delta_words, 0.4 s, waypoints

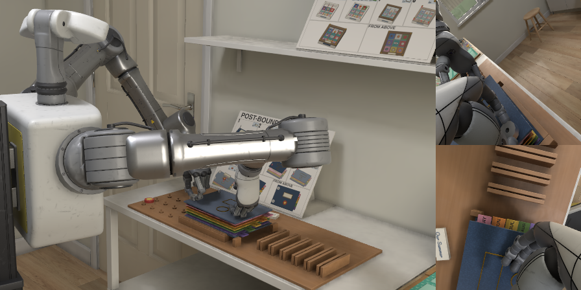R 78 577 1595, -31 44 84, 15 90 -41, 39, tips 14 23 134, 25 78 136, 6 78 135, -11 79 131. L -53 610 1662, 2 100 1, -54 1 84, 10, tips 17 -32 122, 18 -69 124, 7 -48 68, -11 -46 61. Base. Camera 697, 1 26 97, 100 -3 0

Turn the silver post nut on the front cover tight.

R down 8 near 1 tipaway 0 open 12t500500500i500500500m500524501r500500500 L left 1 down 1 cw 51 tipleft 1 close 10t500492498i502509497m500500500r500500500 B500500500
